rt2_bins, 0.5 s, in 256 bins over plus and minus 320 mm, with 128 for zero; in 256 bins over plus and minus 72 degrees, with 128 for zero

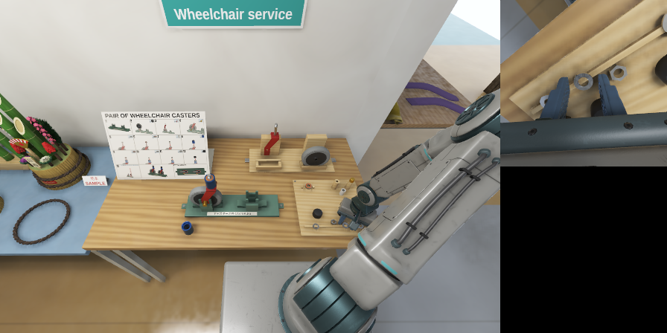R 347 -217 24, 0 0 -100, 50 87 0, 35. Base. Head 0 51. Camera 0 150 799, 63 0 -78, 0 -100 0

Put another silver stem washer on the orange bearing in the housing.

0 128 128 127 128 128 128 255 128 128 128 128 128
